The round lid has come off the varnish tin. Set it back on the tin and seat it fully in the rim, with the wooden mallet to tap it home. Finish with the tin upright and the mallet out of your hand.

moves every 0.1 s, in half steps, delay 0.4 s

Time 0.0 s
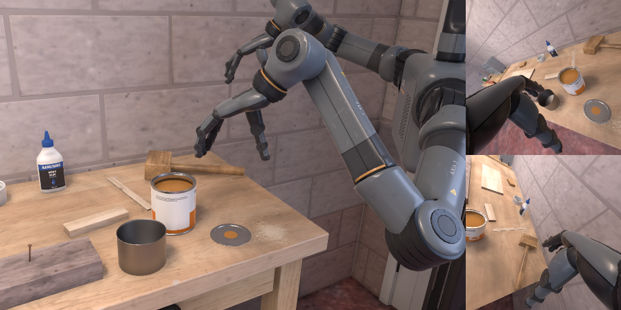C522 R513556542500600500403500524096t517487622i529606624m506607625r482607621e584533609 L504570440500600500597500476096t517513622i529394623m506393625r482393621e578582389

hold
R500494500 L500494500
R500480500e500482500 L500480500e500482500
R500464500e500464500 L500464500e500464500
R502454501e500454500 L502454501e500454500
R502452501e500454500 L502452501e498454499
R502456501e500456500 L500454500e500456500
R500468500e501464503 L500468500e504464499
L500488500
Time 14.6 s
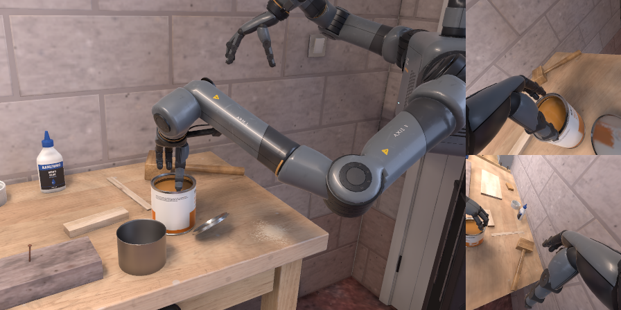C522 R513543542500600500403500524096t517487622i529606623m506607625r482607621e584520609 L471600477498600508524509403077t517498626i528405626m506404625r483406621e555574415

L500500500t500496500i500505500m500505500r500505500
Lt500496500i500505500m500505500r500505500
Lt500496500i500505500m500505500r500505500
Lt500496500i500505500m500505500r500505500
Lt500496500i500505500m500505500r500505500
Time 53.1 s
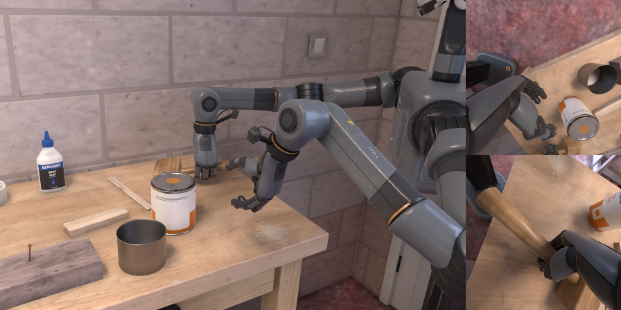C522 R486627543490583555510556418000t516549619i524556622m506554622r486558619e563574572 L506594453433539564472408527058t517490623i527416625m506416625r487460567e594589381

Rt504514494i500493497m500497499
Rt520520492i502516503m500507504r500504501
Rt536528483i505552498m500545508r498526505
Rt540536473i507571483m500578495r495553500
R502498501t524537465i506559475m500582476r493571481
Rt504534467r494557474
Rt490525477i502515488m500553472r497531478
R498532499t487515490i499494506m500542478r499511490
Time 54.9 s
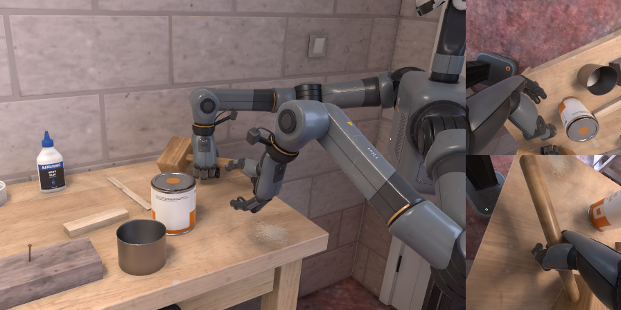C522 R486628543491583555510556418000t543567602i525543572m506540575r487538576e562574571 L505594452433539563471408527058t517490623i527416625m506416625r487460567e594589381

R503496499t498502498i500501494r500502495
Rt498503498m500503496
Ri500501494
Rt499503499
Rt499504499m500504497
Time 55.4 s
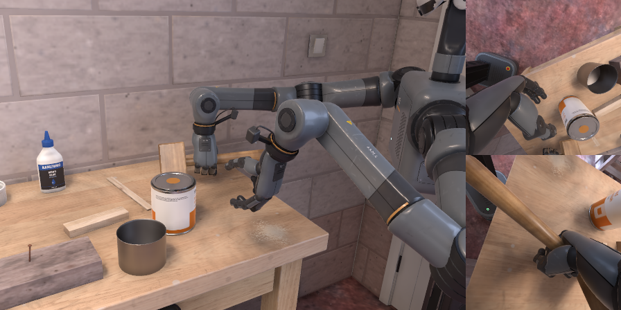C522 R486628543491582556510557418000t537562603i525542566m506539565r487536562e562573571 L505594453434539564472408527058t517490623i527416625m506416625r487460567e594589381

hold
Rt500505497i500502495m500504498r500503496
R501490498t500506496
R501476498t500507496m500504498
R499452496499498502500t499507495r500504496
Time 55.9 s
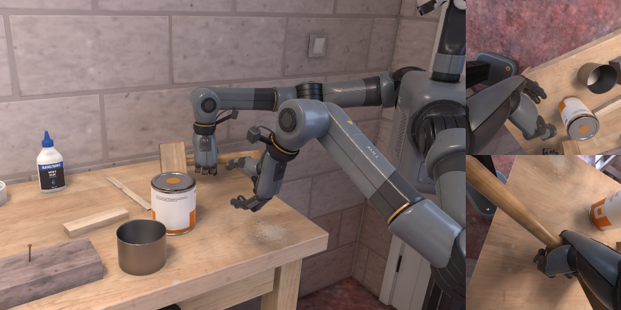C522 R486628543491582556510557418000t536561604i525541565m506539564r487536560e563574572 L506594453434539564472408527058t517490623i527416625m506416625r487460567e594589381

R498424493501496504500t499507495e497476503
R498402489504492506500t499508495i500502494
R496390482508486507500t499508495m500504498
R494382475510482508500
R494384470511480510500t499508494r500504497
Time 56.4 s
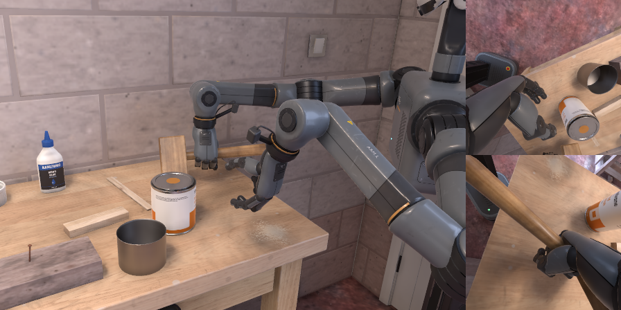C522 R486621543490582556511557419000t537562603i525542565m506540564r487537559e562571572 L506594453433539564472408527058t517490623i527416625m506416625r487460567e594589381

R492390468511478510500t499509494r500505497
R490404462513476511500m500503497
R486422455517472512500t499508493i500503494
R483442447520466516500t499508493
R480456438522462516500m500502497r500505496
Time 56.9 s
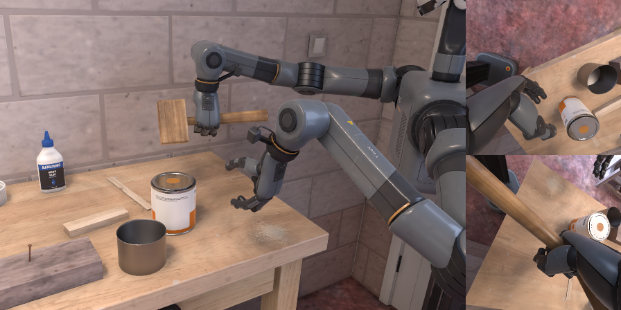C522 R484591537476576561518565426000t537563603i525542565m506541565r487537560e560557568 L506594453433539564472408527058t517490623i527416625m506416625r487460567e594589381

R478472431524458517500t499508494
R477480428523456519500
R475486432523458519500
R478488441520464516500
R487490459513474511500r499505496
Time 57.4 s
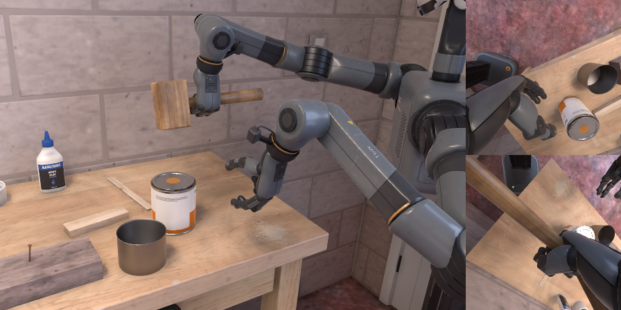C522 R478574523450560562530580447000t537564602i525542564m506541565r487537560e559544555 L506594453433539564472408527058t517490623i527416625m506416625r487460567e594589381

R493492476506484508500
R496496492t499508494m500502498
R500498500
Rr499505495
hold
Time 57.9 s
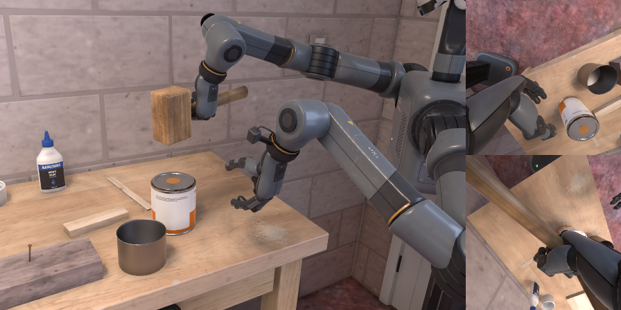C522 R471570508425541552531591474000t537564602i525542564m506541564r487537559e561541543 L506594452433539564472408527058t517490623i527416625m506416625r487460567e594589381

R501544498496500499500m500501498
R498658495492498497500t498509494
R496710492491496497500e488614528 Le500498500
R499638496493496495500
R501496496r499506497
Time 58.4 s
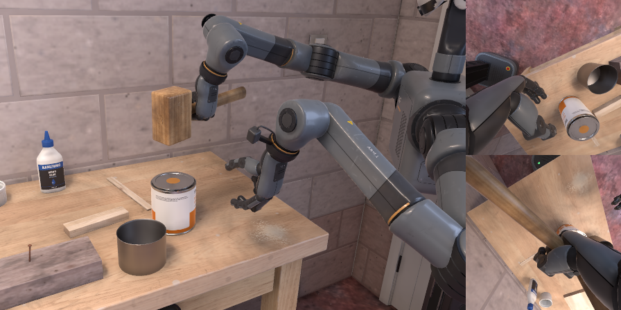C522 R471571507423540551531592475000t537564602i525542564m506541564r487537559e561542543 L506594453433539564472408527058t517490623i527416625m506416625r487460567e594589381

R503348499t500502497i500503493m500501499
R503290497t500500499
R508362496r500502496
R504502501
R495650502m500500499r500501497
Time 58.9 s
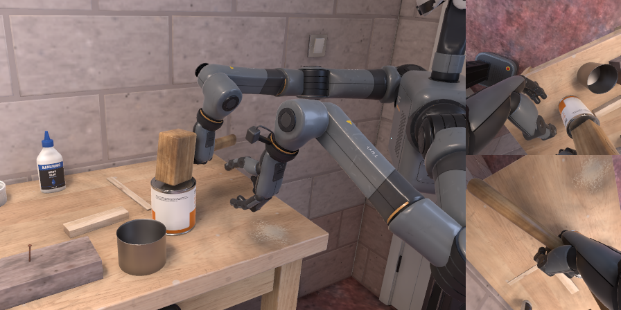C522 R470596507423544547534590472000t537564602i525542564m506541564r487540559e559557547 L505594453434539564472408527058t517490623i527416625m506416625r487460567e594589381

R495706502m500499500
R500634500t500501499i500503494r500502496
R505488498t500502499r500501496 L503498499
R507344498t500501499i500503494m500501500r500502497
R505290498
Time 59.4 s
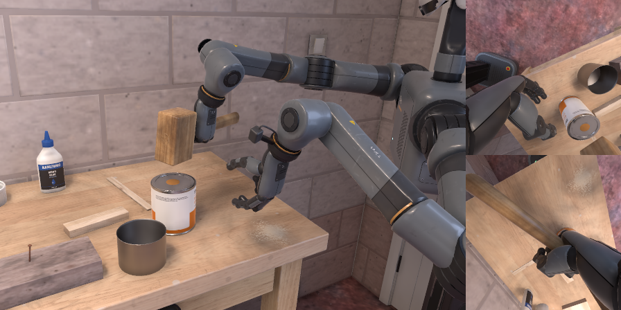C522 R471593506423543548534590472000t538562602i525542564m506541564r487540559e559549545 L506594453433539564472408527058t517490623i527416625m506416625r487460567e594589381

R505366498t499501499r500501497
R502458501t499502499i500504496r500501497
hold
Rt499503499r500500497
hold
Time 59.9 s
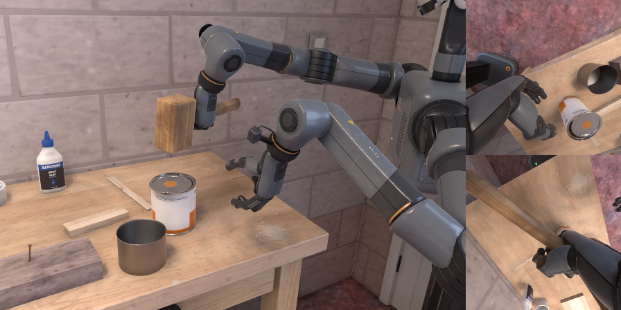C522 R471573506423543547533590472000t538561603i525541563m506541564r487539559e560545544 L506594452433539564472408527058t517490623i527416625m506416625r487460567e594589381

R505494498497500501500t498504499r500500498
Rt498505498 Lt500501500i500498500
Rt498506497i500504496r500500498 Lt500509500i501488498m500494499r500500503
R499500502m500499500 Lt499526497i503473493m500483498r500494523
Rt499506496r500500498 Lt500536490i504463486m500465490r498462546
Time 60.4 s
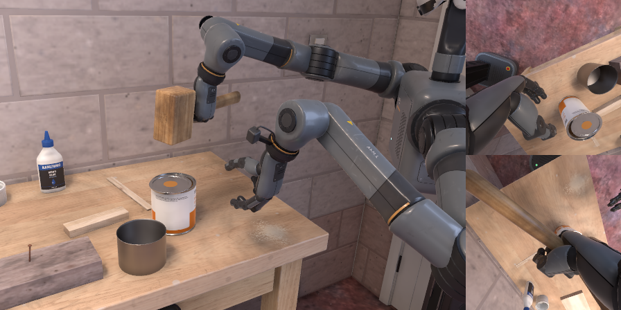C522 R470572506423543547533590472000t538562603i525541564m506541564r487538559e561542542 L506594453433539564472408527058t517490623i527416625m506416625r487460567e594589381

Rt499506496i500504496 Lt501532486i504467484m500465488r494425537
Rt499507495 Lt501521486m500472486r493423514
Li501492494m500485491
Rm500501500 Lt500505495m500493495
Rt498507495 Lr499490494
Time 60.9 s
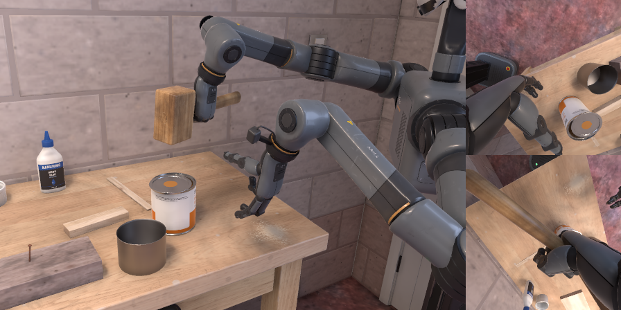C522 R470572506423543547533590472000t537563603i525542564m506540565r487538559e561542543 L506594453433539564472408527096t516521618i530383615m506390619r486440606e594589381

R506496508496502499500r500500499 L498494499503496499500t500495503i499506505m500505505r500501503
R513496528493508495500t498507494e493510532 L492480499508484496500t500492508i499511509m500512509r501509508
R521498554489516494500 L485470501511474493500t500488509i499512510m500513510r501512509
R531504581482528490500 L478468503513468492500t500489508i499507506m500507505r500504503
R534516589478538484500 L475468504516462491500t500494504i500502500m500500499r500502501
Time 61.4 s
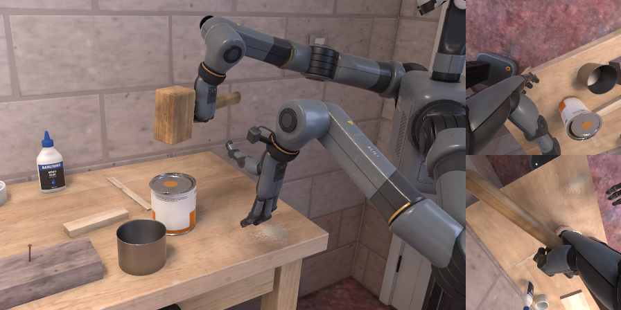C522 R471572506423543547533590472000t537563603i525542564m506540565r487538559e561542543 L506594453433539563471408527096t517536607i532370607m506369608r480372606e594589381

R533534573475546481500 L473468505519456488500t500502499i499505502m500503502r500503502
R530548553473548480500i501504496 L469472504524450487500t500502498m500504503
R528556542471550479500 L466474505529442485500t500501499i500503502
R525558543471552481500t499506494 L463474508532434482500t500497501i500501502e447486519
R525558543471550481500 L461476514535426479500t500495502i500501500m500502500
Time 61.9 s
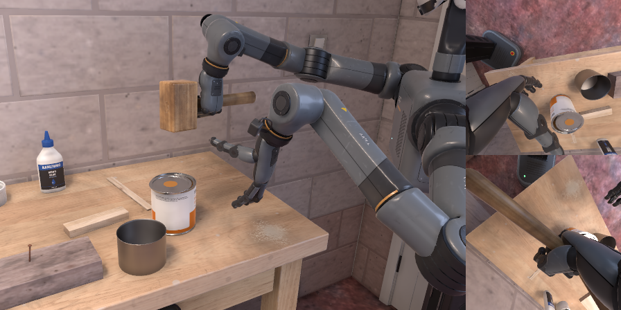C522 R478575524440556557532582453000t537564602i525542564m506540565r487538560e559546558 L500586452420538547460409506096t517522618i530383616m506381617r481382615e587586382

R522550540474542482500r500500498 L460476518540420478500t500499500i500500501m500501500
R516536527481530487500 L458478517545414476500t500499500i500502500
R510518514489518494500t498506496m500500499 L454480516547410474500t500493503i500506502m500503501
R505506504494508498500 L452484515549406475500t500499500i500501500m500499500e438500548
L450486516549406477500i500497499m500499500e440506555
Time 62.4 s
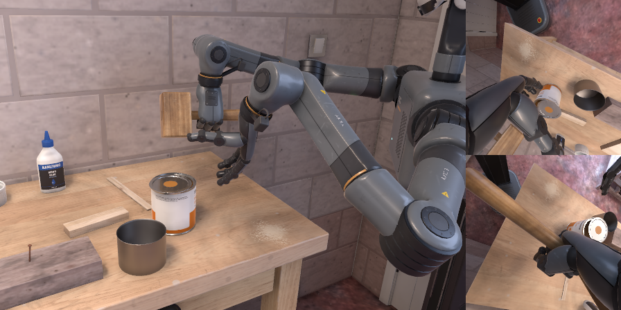C522 R486592535480578560516563424000t537564601i525542564m506540565r487538560e560556567 L489580454411545507457422454096t517521618i530387619m506386620r481386617e574581386

L449490518550406478500t500503499
L449494518550408479500
Rt498506496 L452498517546410483500
L452502517543416486500
Ri501505496 L454506517541422491500
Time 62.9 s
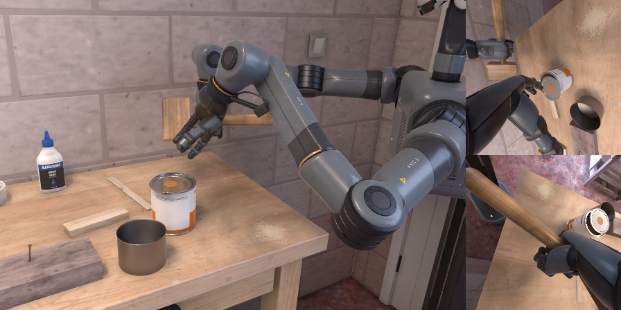C522 R489596538491582556510557418000t537564601i525542564m506540565r487537560e561560571 L477576457440572465506460408096t517519618i530387619m506386620r481386617e557579398

L456512516536428494500
L460516518533436497500
L464520519530444500500
L467528520525452502500
Rr500501498 L469532523520460503500
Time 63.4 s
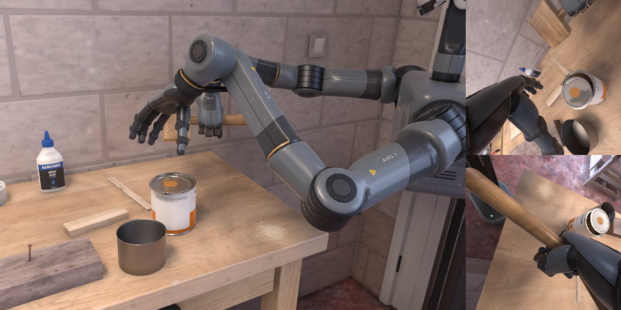C522 R489596538491582556510557418000t537564602i525542564m506540565r487537560e560560571 L465577462481593468570490429096t517520618i530387619m506386620r481386617e547579411

L472536524518466502500
L477540528516470503500
L483544530514474503500
L487546525511480504500
L493542513
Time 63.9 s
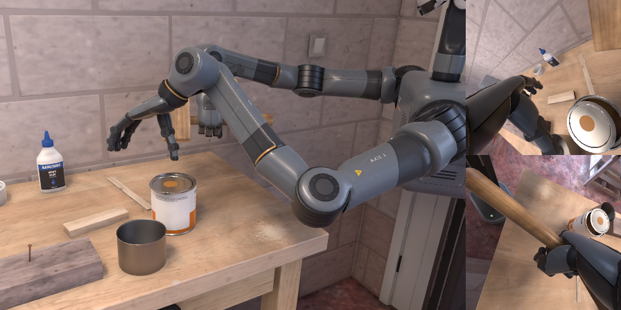C522 R489596538491582556510557418000t537564602i525542564m506540565r487537560e560560571 L456583468493598484594501465096t517520618i530386619m506386620r481386617e543583420

L499532502
L503520499500500500500
L503510499
Ri501504495 L502504501
hold
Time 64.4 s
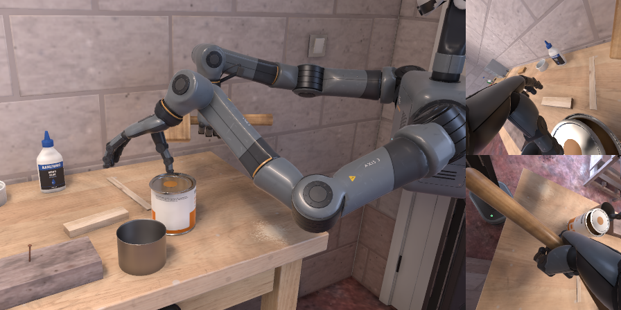C522 R488596539491582556510557418000t537564602i525542564m506540564r487538560e560560571 L451595475493600494599506485096t517520618i530386619m506386620r481386617e544589426

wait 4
L503496499
hold
Rm500500501
Rt499506495m500500501
hold
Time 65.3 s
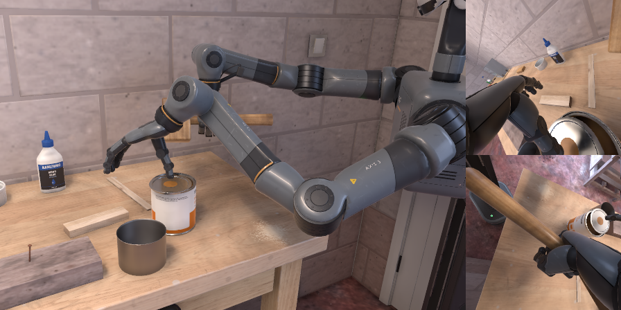C522 R489596538491582556510557418000t537564602i525542564m506540564r487538559e560560571 L452598475493600494599506485096t517520618i530386619m506386620r481386617e545591425

Rm500500499 L502500501
Rm500500499 L502508501
L501516503
Rt498506496 L501518503
L501516503
L502510501
L502504501
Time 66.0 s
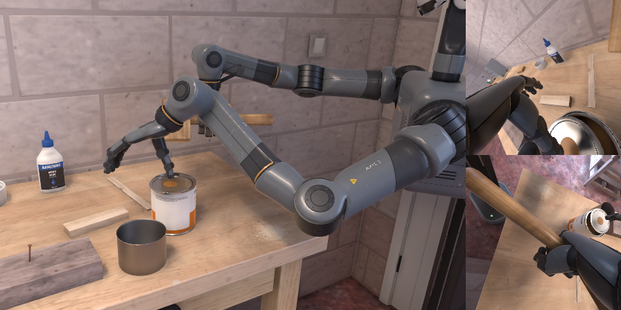C522 R489596538491582556510557418000t537564601i525542564m506540565r487538560e560560571 L452598474493600494599506485096t517520618i530386619m506386620r481386617e545591425

hold
hold
L499500496
L498500493
L500500489
L500500487
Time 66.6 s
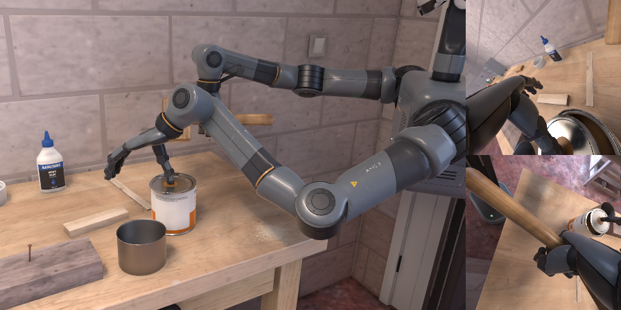C522 R489596538491582556510557418000t537564602i525542564m506540565r487538560e560560571 L452602475493600494599506485096t517520618i530386619m506386620r481386617e546593425

L498500487
Rm500501499 L498500489
L499500491
Rr500500498 L500500494t499499499
hold
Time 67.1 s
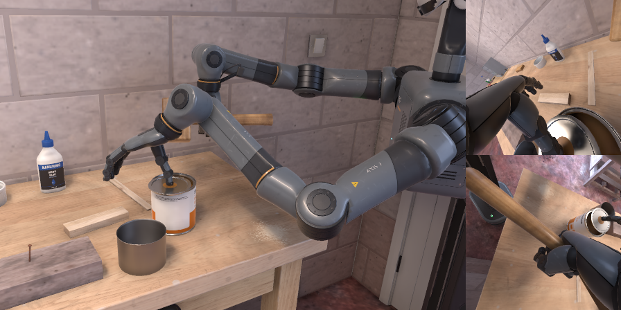C522 R489596539491582556510557418000t537564602i525542564m506540565r487538560e560560571 L451602473493600494599506485096t517520618i530386619m506386620r481386617e546593424

Rt498507495
hold
hold
L499500496t500500501
Ri500503495 L500500494
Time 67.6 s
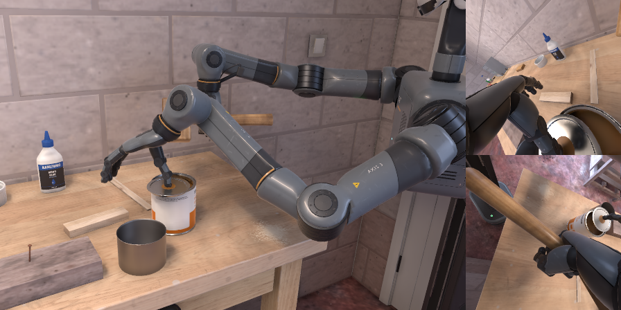C522 R489596538491582556510557418000t537564602i525542564m506541564r487538559e560560571 L451602471493600494599506485096t517520617i530386619m506386620r481386617e546593424

L500498494t500500501
Rm500499500 L499498496
Rr500501498 L499492496
L504486499
L517484500
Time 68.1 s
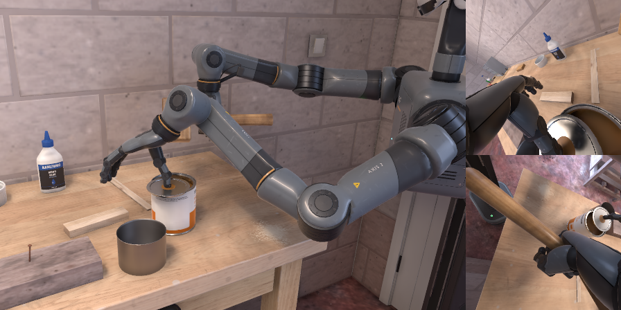C522 R489596538491582556510557418000t537564602i525542564m506541564r487537559e560560571 L451602471493600494599506485096t517520618i530386619m506386620r481386617e546593423

Rt498508495m500501500 L530486498502500501500
L544490496504500499500
L552494497507500498500
Rt498508494 L556498497507500498500
L554498498507500498500
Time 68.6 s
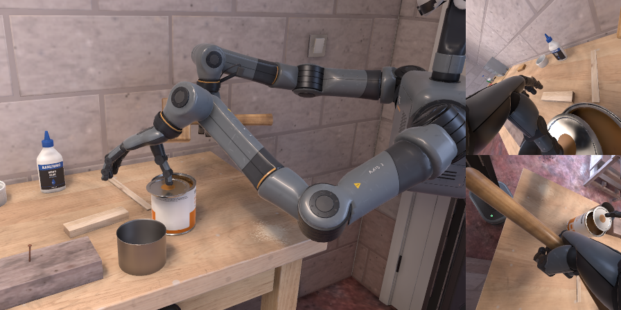C522 R488596539491582556510557418000t537564602i525542564m506540565r487538559e560560571 L453600470493600494599506486096t517520618i530386619m506386620r481386617e546592422

Rm500500499 L540504499
Rt498508493 L523512500503500499500
L509518499
L503520499
L502518501
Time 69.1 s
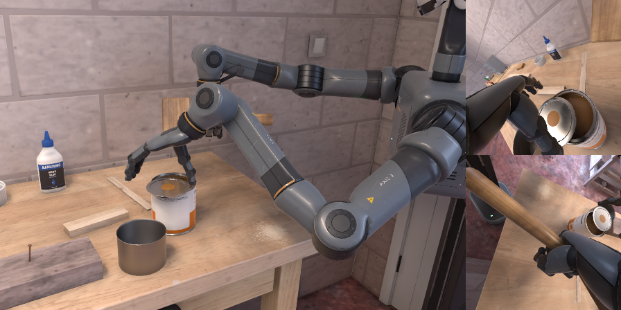C522 R489596538491582556510557418000t537564602i525542564m506540565r487538559e560560571 L466599469493600500599506486096t517520618i530386619m506386620r481386617e553598417

L502516501
Ri500502496 L502512501
Rm500501500 L500508500
Rt497508494 L500504500
hold
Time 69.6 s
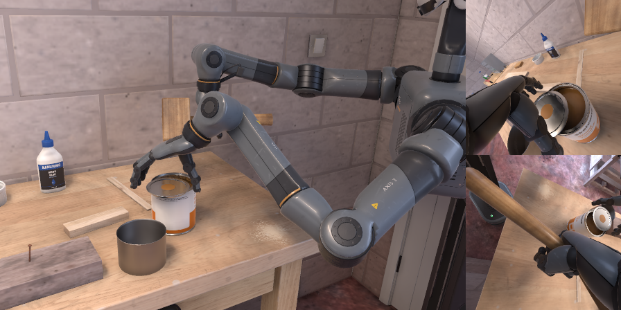C522 R488596538491582556510557418000t537564602i525542564m506540564r487538559e560560571 L468603469494600501599506486096t517520618i530386619m506386620r481386617e556601415

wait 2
Lt500494503i499504503m500505503r500505503
hold
Lt500495503i499507504m500505503r500505503
Lt500496502i499508503m500505502r500505502
Rt498508493 Lt500495502m500505501r500505501
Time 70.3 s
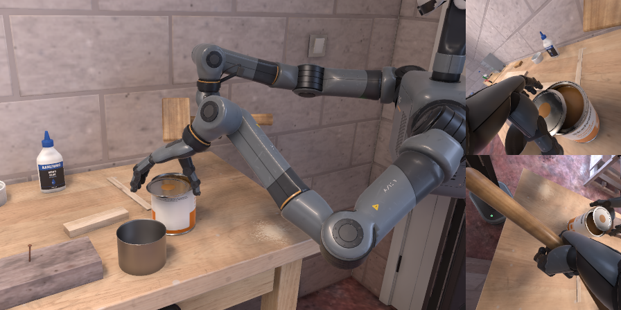C522 R489596538491582556510557418000t537564602i525542564m506541565r487538559e560560571 L468605469494600501599506486096t517520618i530386619m506386620r481386617e557602415

Lt500499500i500501500m500505500r500505501
Rm500500499 Li500498499m500506500r501506500
Ri500502495 Lt500498501m500501501
Lt500494502i500501501m500501501
Lt500489504i500504502m500502501
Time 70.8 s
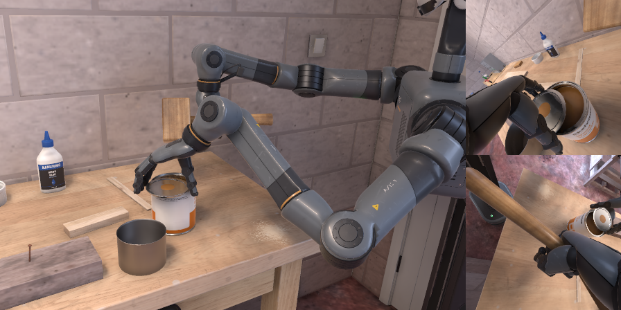C522 R489596538491582556510557418000t537564602i525542564m506541565r487538559e560560571 L468605469494600501599506486096t517514621i529394623m506394624r482394621e557602415

Lt500488503i500506502m500504500
Lt500490503
Lm500506501
Lm500506501
hold
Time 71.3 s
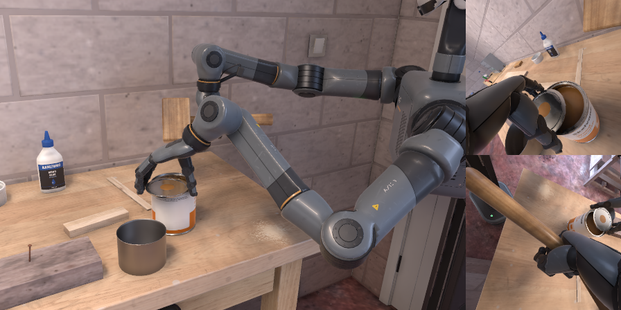C522 R489596538491582556510557418000t537564601i525542564m506540564r487538559e560560571 L468605469494600501599506486096t517513622i529393623m506395625r483400621e557602415

Rt497508494m500500501
hold
Ri500502496 L503498499
Rm500500499 L503492499
Rm500500499 L500488500
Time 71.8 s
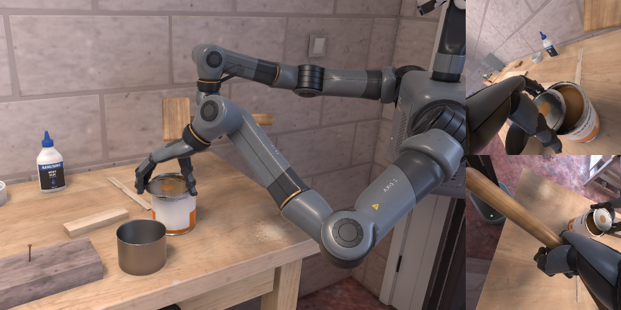C522 R489596538491582556510557418000t537564601i525542564m506540565r487538559e560560571 L468605469494600501599506486096t517512622i529393623m506395625r483400621e556602415

L500484500
L503484503
Rt498508494 L505486510
L508492520
L510496527
L510498531
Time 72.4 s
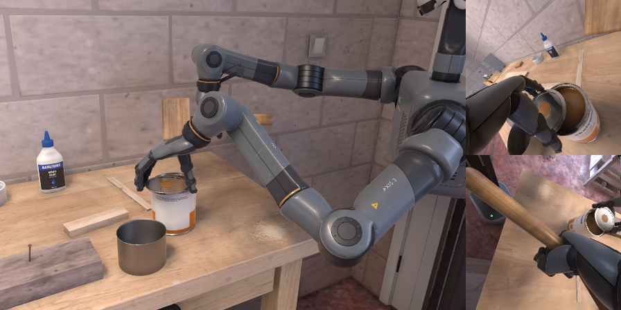C522 R489596538491582556510557418000t537564601i525542564m506540565r487538559e560560571 L468603469494600501599506486096t517512622i529393623m506395625r483400621e556601415

L509500529
L509500522
L506498513
Rm500501500r500500498 L504498508
hold
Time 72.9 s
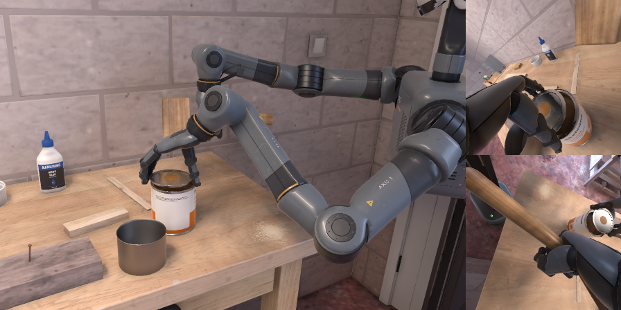C522 R489596538491582556510557418000t537564601i525542564m506540565r487538559e560560571 L469601475494600501599506486096t517512622i529393623m506395625r483400621e554601418

hold
hold
Rm500500499 L499500497503500499500
L499500497508500496500
Rr500501498 L499504497
L500506500
